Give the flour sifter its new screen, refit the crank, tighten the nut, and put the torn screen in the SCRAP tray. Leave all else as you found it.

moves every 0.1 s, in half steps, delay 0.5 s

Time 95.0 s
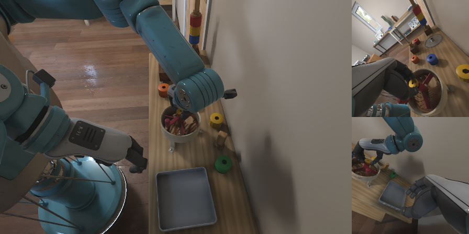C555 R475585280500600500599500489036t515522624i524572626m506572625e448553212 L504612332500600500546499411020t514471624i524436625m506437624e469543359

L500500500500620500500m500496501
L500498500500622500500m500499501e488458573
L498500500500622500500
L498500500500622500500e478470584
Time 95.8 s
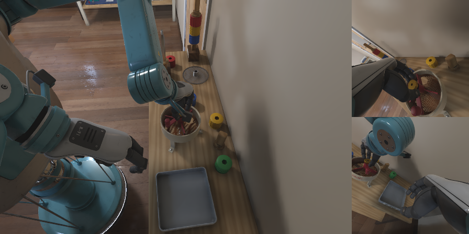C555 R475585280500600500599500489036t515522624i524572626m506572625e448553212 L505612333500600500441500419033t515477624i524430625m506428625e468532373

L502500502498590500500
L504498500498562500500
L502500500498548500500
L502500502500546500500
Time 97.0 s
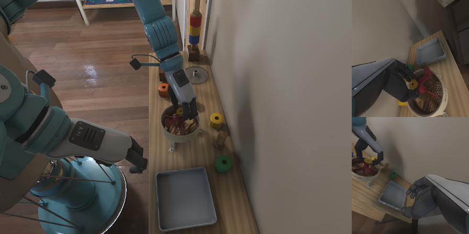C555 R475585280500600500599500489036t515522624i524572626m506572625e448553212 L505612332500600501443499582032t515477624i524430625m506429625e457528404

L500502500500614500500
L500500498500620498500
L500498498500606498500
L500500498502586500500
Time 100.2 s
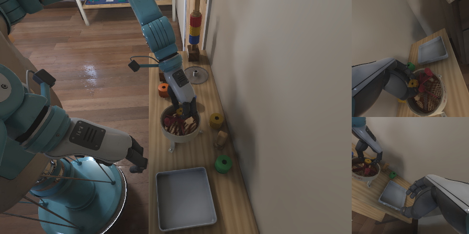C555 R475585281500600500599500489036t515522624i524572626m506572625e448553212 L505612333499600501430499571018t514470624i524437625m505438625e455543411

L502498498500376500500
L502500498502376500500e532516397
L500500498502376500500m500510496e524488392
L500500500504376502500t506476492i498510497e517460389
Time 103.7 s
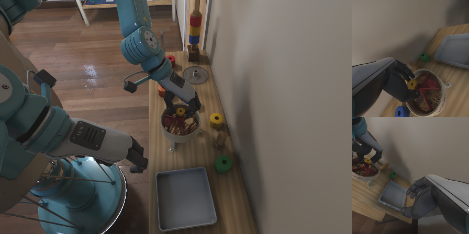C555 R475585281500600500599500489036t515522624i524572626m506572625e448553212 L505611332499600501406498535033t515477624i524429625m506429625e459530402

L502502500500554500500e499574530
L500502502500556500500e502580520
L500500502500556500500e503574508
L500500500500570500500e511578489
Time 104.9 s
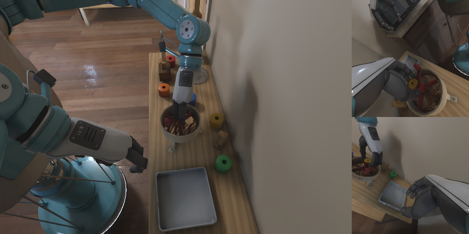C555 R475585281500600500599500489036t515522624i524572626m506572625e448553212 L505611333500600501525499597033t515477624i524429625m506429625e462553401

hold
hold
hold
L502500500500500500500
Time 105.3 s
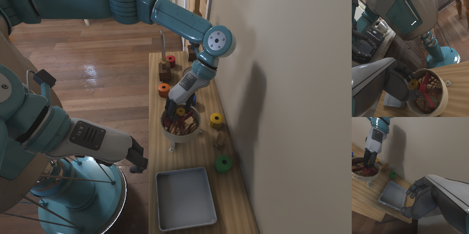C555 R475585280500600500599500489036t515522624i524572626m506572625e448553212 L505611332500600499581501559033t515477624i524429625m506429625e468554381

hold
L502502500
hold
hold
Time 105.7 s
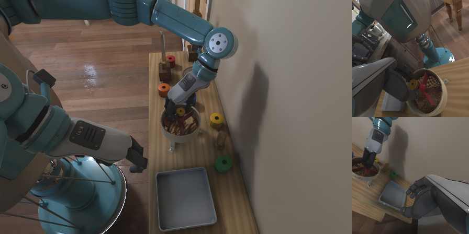C555 R475585281500600500599500489036t515522624i524572626m506572625e448553212 L505611332501600501583499555033t515477624i524429625m506429625e469554379

hold
Lt500496500i500505500m501505500
L500500500500498502500t500490500i500510500
L500500500500494502500t500494500i500505500m500505500
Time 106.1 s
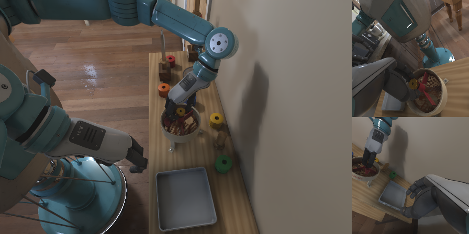C555 R475585280500600500599500489036t515522624i524572626m506572625e448553212 L505611332501600500583499555033t515477624i524429625m506429625e469554379

L500500500500488500500t500496500i500499500m500505500
L500500500500464500500t500497499i499504499m500502499
L500500500500438500500t501487496i499510497m500505497
L500500502500410500500t503479493i498513496m499509496e469494599
L500500502498390498500t504476491i498514496m499510496
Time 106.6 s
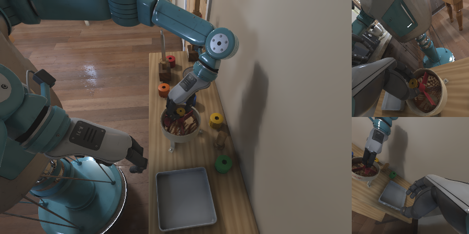C555 R475585280500600500599500489036t515522624i524572626m506572625e448553212 L505611332500600500583500556023t515472624i524435626m507433625e469554379

L500498500498388500500e455478600
L500498500498396500500i498514496e459462576
L500498500498406500500t505477492
L500498500498420500500
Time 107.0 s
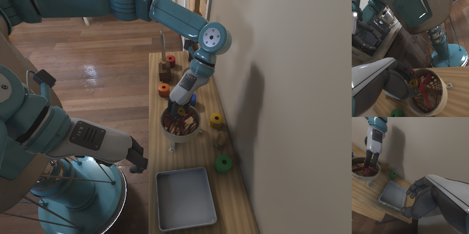C555 R475585280500600500599500489036t515522624i524572626m506572625e448553212 L505612332500600501560499580019t514470624i524436625m507436624e467555387

L500498498498430500500e486456517
L498498498498434500500
L498498498498432500500e495492506
L498500498500428500500
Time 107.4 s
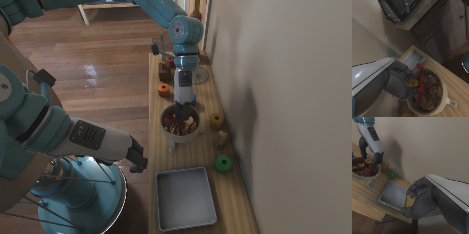C555 R475585281500600500599500489036t515522624i524572626m506572625e448553212 L505612333500600502487498599017t514469624i525436625m506438624e459550406

L500498496500426500500
L500498496500416500500t506476491
L500498496500398500500e532510451
L500498496500384500500
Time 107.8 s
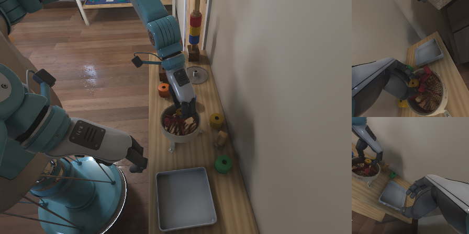C555 R475585281500600500599500489036t515522624i524572626m506572625e448553212 L505611333500600501440499580017t513470624i525437625m506438624e455541411

L502498496500378500500e547510409
L502498496500376498500t508475491m500508497
L502498496502376498500e538518392
L502500496502376500500e528506394
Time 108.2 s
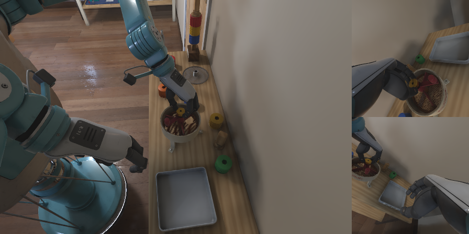C555 R475585281500600500599500489036t515522624i524572626m506572625e448553212 L505611333499600500406499533017t513470624i525437625m506438624e457543409

L502500496502376502500e521474390
L504500498502374502500e512470395
L504500498502374500500e504490410
L504500498502384500500e498500425
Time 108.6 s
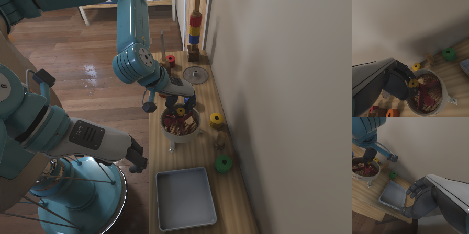C555 R475585281500600500599500489036t515522624i524572626m506572625e448553212 L504611333500600499414499449017t513470624i525437625m506438624e465546393

L502500500500404500500e498498443
L504500500500432500500t510475491i497514495e497494459
L504500500500466502500
hold
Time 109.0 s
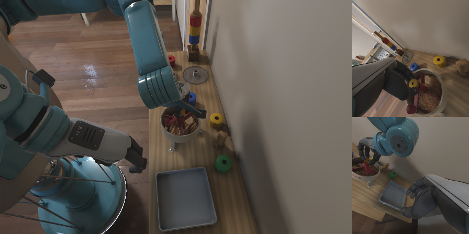C555 R474585280500600500599500489036t515522624i524572626m506572625e448553212 L504611333500600499486499401017t512470624i524437625m506438624e470543371

hold
Lt507480493i498512496m500506497
Lt503492498i499505499m500502499
L504500502500504500500t500501500i500499500m500499500
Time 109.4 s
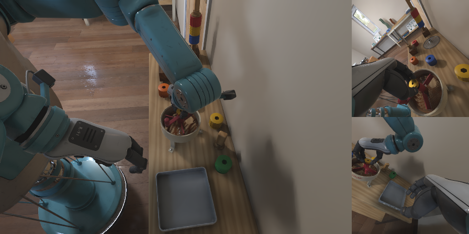C555 R475585280500600500599500489036t515522624i524572626m506572625e448553212 L504611332501600500544500410017t513470624i524437625m506438624e469543359

L504500502500512500500t500501500i500499500m500499500
L502500502500534502500t501502500i500499500m500499500
L500500500500562502500t501502500i500498500m500499500
L500500500500592502500t501504500i500495500m500496500e498460534
L500500500500612502500t501505500m500494500
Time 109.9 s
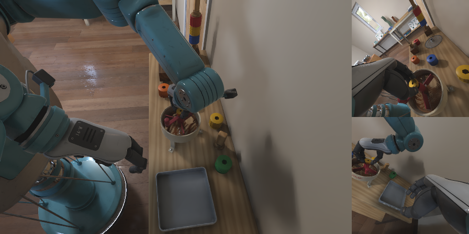C555 R475585280500600500599500489036t515522624i524572626m506572625e448553212 L504611332501600500545500411019t514470624i524436626m506437624e469543358

L498500500500620502500t501503500
L498498500500622500500m500498500e488458571
L498498500500622500500
L498500498500622502500e478472590
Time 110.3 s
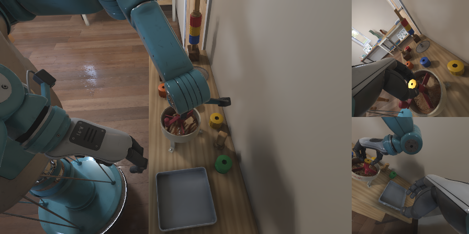C555 R475585280500600500599500489036t515522624i524572626m506572625e448553212 L505611333501600500514500401025t514473624i524433626m506434625e469540361

L498502500500620502500e474500604
L498500500500620500500e466520619
L498500502498620500500
L500500502498614500500
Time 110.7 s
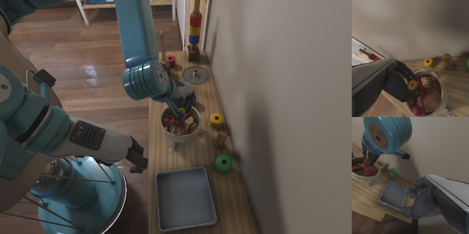C555 R475585281500600500599500489036t515522624i524572626m506572625e448553212 L505611333500600500433500426033t515477624i524429626m506429625e468531373

L502500502498592500500
L504500500498566500500
L504500500500552502500
L502500502500548502500
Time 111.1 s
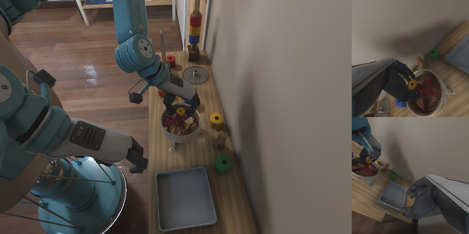C555 R475585281500600500599500489036t515522624i524572626m506572625e448553212 L504611332499600501400499506033t515477624i524429626m506429625e462529394

L504498500500548500500e500506504
L504500500500550498500e500546520
L502502500500554500500e501572524
L500502502500556500500e502578518
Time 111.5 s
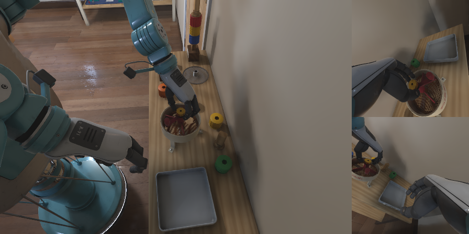C555 R475585280500600500599500489036t515522624i524572626m506572625e448553212 L504611332500600500422499563033t515477624i524429626m506429625e457529405

L498500500500556500500e503576508
L500500500500568500500e512576487
L500502502500590500500
L500502500500606500500
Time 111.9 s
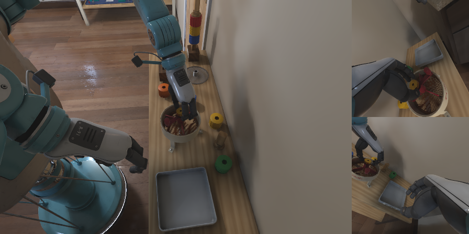C555 R475585280500600500599500489036t515522624i524572626m506572625e448553212 L505611332500600501449499586033t515477624i524429626m506429625e457531406

L500500498500616500500
L500500498500614500500
L500500498500598500500
L500500498502572498500e521494418
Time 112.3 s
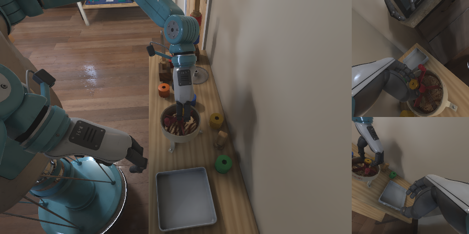C555 R475585281500600500599500489036t515522624i524572626m506572625e448553212 L505611333499600501494499600033t515477624i524429626m506429625e458547408

L500498500502538498500
hold
hold
hold
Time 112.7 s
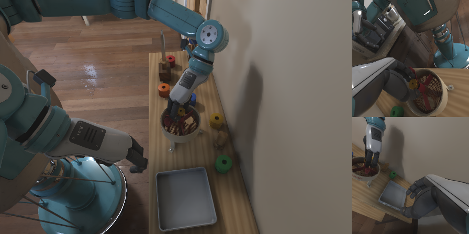C555 R475585280500600500599500489036t515522624i524572626m506572625e448553212 L505611333499600499568501574033t515477624i524429626m506429625e466555390

L500500498502498498500t500496500i500506499m500504500
Lt500491500i500507499m500509500
L502502500502496498500t500496500m500504500
L502502500502488500500t500502500i500504500m500504500
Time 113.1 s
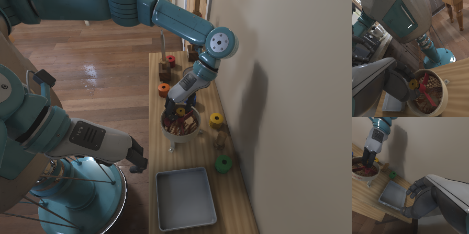C555 R475585281500600500599500489036t515522624i524572626m506572625e448553212 L504611333499600499583501555033t515477624i524429626m506429625e469554379

L500500500500464500500t501496499i499501500m500501500
L500500502500438500500t502486497i499505499m500506498
L502500502500408500500t502479494i498508497m500508496e469492597
L502500500500390500500t502479494i498510497m500510496
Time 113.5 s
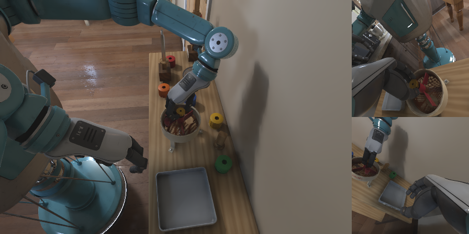C555 R475585281500600500599500489036t515522624i524572626m506572625e448553212 L505611332500600500583499556023t515473624i524435625m506435625e469554379

L500500500498388498500t502478492i498511496m500511495
L500500500496396498500t502477492i498512496m499512495e459464578
L500498500496408500500
L500498500498420500500
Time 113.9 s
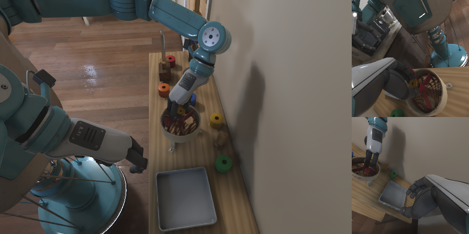C555 R475585281500600500599500489036t515522624i524572626m506572625e448553212 L505611333500600502560498580020t515471624i524436625m506436625e467554387

L502500498498428500500
L500500498498430502500
L500500500498428502500e498488502
L500500498500426500500
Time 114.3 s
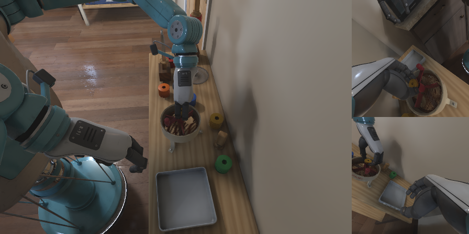C555 R475585281500600500599500489036t515522624i524572626m506572625e448553212 L505611333500600502487498599019t515470624i524436625m506436625e458550406

L502500498500422500500
L502500498500410500500
L502500500500394500500
L502500500500384500500e543510424
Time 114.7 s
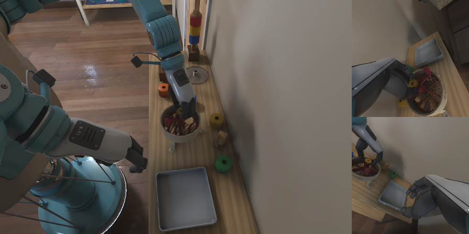C555 R475585281500600500599500489036t515522624i524572626m506572625e448553212 L504611333499600501438499579018t514470624i524437625m505437624e455542411

L502500500500378498500
L502500500502376498500e542514398
L502500500502376500500
L500502500502376502500e526500394
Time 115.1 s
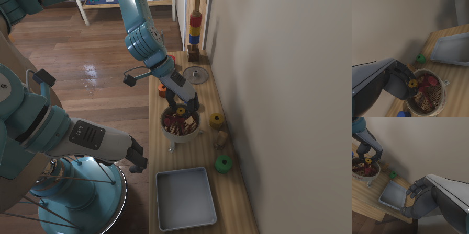C555 R475585281500600500599500489036t515522624i524572626m506572625e448553212 L504611333498600500404498529018t513470624i524437625m505437624e457543408

L500502500502376502500e518466391
L500500500502374502500e510456394
L500500500502374500500e502488416
L500500500500388500500
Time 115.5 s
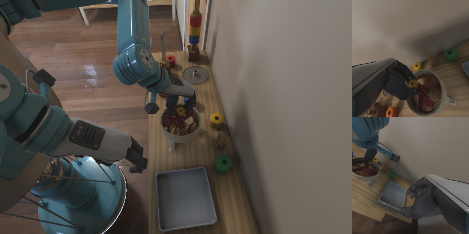C555 R475585280500600500599500489036t515522624i524572626m506572625e448553212 L505611332500600499416499445018t513470624i524437625m505437624e466546391

L498502500500408502500t506477492i498510497m501510496e498506447
L498502500500440502500e497484457
L500500498500472500500
hold
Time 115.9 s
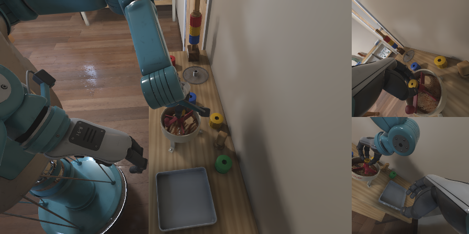C555 R475585280500600500599500489036t515522624i524572626m506572625e448553212 L505611333501600499491499400018t512470624i524438625m505437624e470542370

hold
Lt506479493
Lt503489497i499505498m500505498
L500502500500502502500t499500500i500499500m500500501
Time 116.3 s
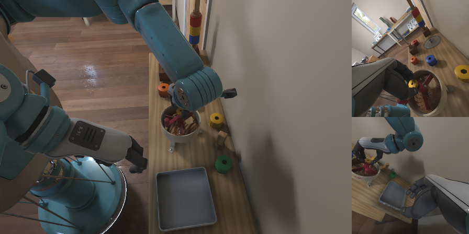C555 R475585280500600500599500489036t515522624i524572626m506572625e448553212 L505611332501600500545499411018t513470624i524437625m506437625e469542359

L500502500500506502500t500501500m500499500
L500502500500512502500t500501500i500499500m500499500
L500502500498532500500t500502500i500498500m500498499
L500500500500558500500t500503500i500497500m500497500e498470520
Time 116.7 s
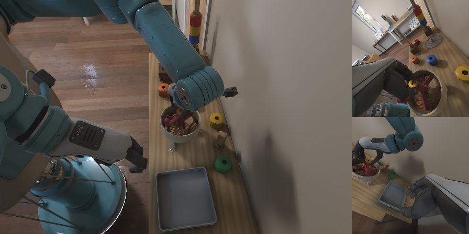C555 R475585280500600500599500489036t515522624i524572626m506572625e448553212 L505611332502600500546499411018t513470624i524437625m506436625e469541358

L500498500500586500500t501505500i500495500m500495500
L500500500500606500500t502504500m500497500
L500500500500614500500t502502500e494472568
L500500500500616500500m501500500
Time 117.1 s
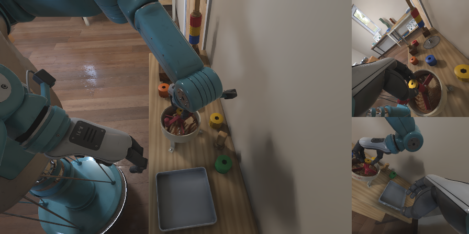C555 R475585280500600500599500489036t515522624i524572626m506572625e448553212 L505611332501600500540499408023t513472624i524435625m506434625e469541358

L500498498500614500500
L498500500500614500500e481472580
L498500500500614500500
L498500500500616502500e470506603
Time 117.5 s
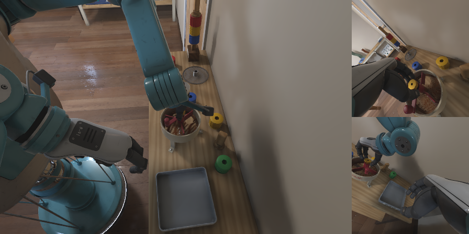C555 R475585280500600500599500489036t515522624i524572626m506572625e448553212 L505611333501600499475499403032t514477624i524430625m506430625e469534365

L500500500500616502500
L502500502500612500500
L502500502498596500500
L502500502498580500500e480486530
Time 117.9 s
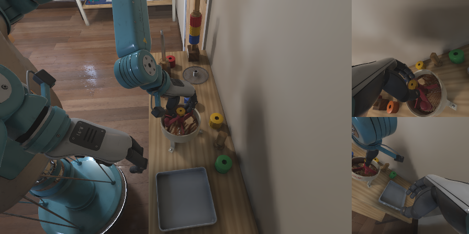C555 R475585280500600500599500489036t515522624i524572626m506572625e448553212 L505611332500600499411499454032t515477624i524430625m507430625e466529381

L502500502498570502500
L502500500500562500500
L504498500500554500500e501508506
L504500500500550500500e500544522
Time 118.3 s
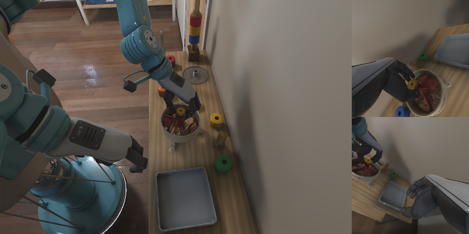C555 R475585281500600500599500489036t515522624i524572626m506572625e448553212 L504611332499600501406499534032t515477624i524430625m507430625e460530400

L502502500498550500500e498574532
L500500500500552500500e499584526
L500500502500564500500e505588509
L500500500500578500500e514590485
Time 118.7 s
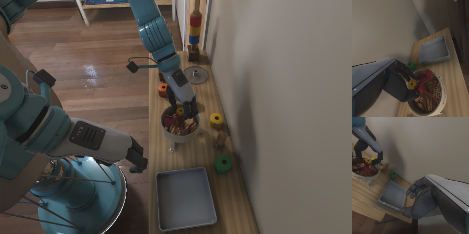C555 R475585280500600500599500489036t515522624i524572626m506572625e448553212 L504611332499600501434499575032t515477624i524430625m507430625e457526403

L502502500500590500500
L500502500500604498500
L498500498500606498500
L498500498500592500500
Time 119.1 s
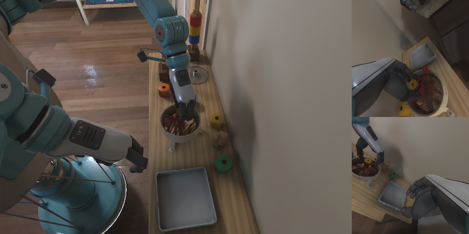C555 R475585281500600500599500489036t515522624i524572626m506572625e448553212 L505611332499600501466499594032t515477624i524430625m507430625e457539408

L500500500502566500500
L502498500502534500500
L502498500502512498500
hold
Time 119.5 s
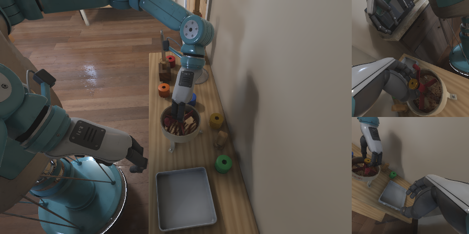C555 R475585281500600500599500489036t515522624i524572626m506572625e448553212 L505611333500600501533499594032t515477624i524430625m507430625e461553401

hold
Lt500496500i500503500m500504500
L500500500500498500500t500491500i500509500
L500500500500494500500t500496500i500504500m500504500
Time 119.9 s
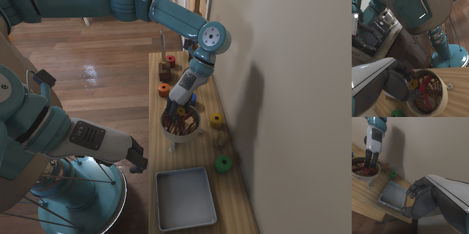C555 R475585280500600500599500489036t515522624i524572626m506572625e448553212 L505611332500600500567500574032t515477624i524430625m507430625e467555387

L500500500500486500500i500504500m500504500
L500500500500466500500t501502500i499500500m500504500e490494535
L500500500500442500500t501499500m500499500
L502500502500414500500t501489498i499504499m499503499
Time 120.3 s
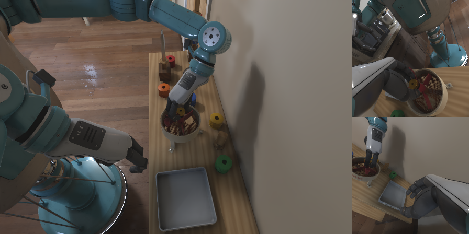C555 R475585280500600500599500489036t515522624i524572626m506572625e448553212 L505611332500600501567499574028t515475624i524431625m507432625e467555387

L502500502500396500500t502479494i499509497m499508496e458482588
L500500500498400498500t503475491i498513496m499512495
L500498500498412498500t503477492e470458551
L500498498498418500500t503477492i498514496m500511496
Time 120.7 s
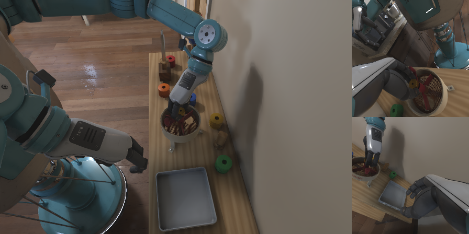C555 R475585280500600500599500489036t515522624i524572626m506572625e448553212 L505611332500600501553499585024t515474624i524435625m507436625e466555391

L500498498498424500500
L500498500498428500500e491480511
L500500500498428502500
L500500498498422500500
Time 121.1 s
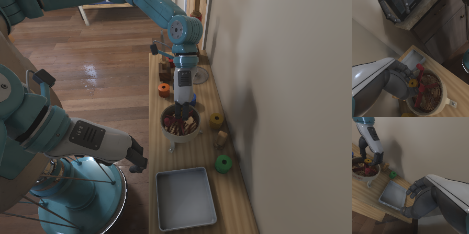C555 R475585281500600500599500489036t515522624i524572626m506572625e448553212 L505611333500600502487498599018t515470624i524436625m506437624e458551407

L500498498500416500500
L500498498500408500500
L502500498500396500500
L502500498500386500500e543512426
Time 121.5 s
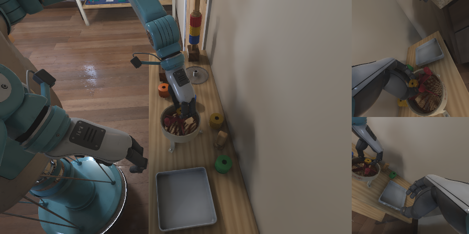C555 R475585281500600500599500489036t515522624i524572626m506572625e448553212 L505611333499600501437499578018t514470624i524437625m506437625e455544411

L502498498500384500500t505476491
L502500498502382500500e541514404
L500500500502382500500
L500500498502382500500e525492400
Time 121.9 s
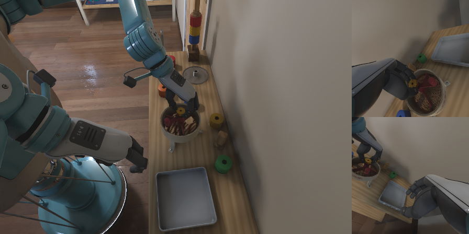C555 R475585281500600500599500489036t515522624i524572626m506572625e448553212 L505611333499600500403499526018t513470624i524437625m506437625e457545408

L500500500502382502500t507475491e518454397
L500500500502382502500e511452399
L502500500502382500500e505486416
L502500500502388500500e502504430
